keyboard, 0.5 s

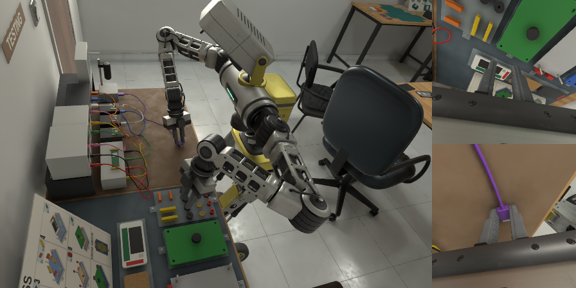R -24 887 924, 21 92 -32, 84 -1 53, 19. L 25 722 503, -22 97 -14, 54 0 -84, 26. Base. Camera 902, 11 69 72, 99 -15 0

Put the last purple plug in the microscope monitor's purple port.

R> d3 r35 w11 q9 x19
